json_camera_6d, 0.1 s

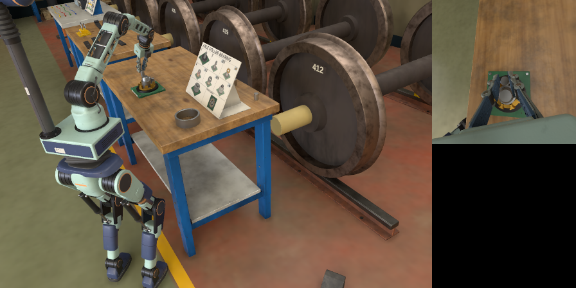R -452 -459 2145, -26 55 79, 72 -44 54, 23. Base. Camera 1730, -9 -83 -55
{"arm": {"position": [-0.452, -0.459, 2.145], "rotation": [-0.646, -0.711, 0.278, 0.717, -0.440, 0.541], "gripper": 0.023}, "base": [0.000, 0.000, 0.000]}

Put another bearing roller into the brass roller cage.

{"arm": {"position": [-0.452, -0.456, 2.148], "rotation": [-0.646, -0.711, 0.278, 0.717, -0.440, 0.541], "gripper": 0.000}, "base": [0.000, 0.000, 0.000]}
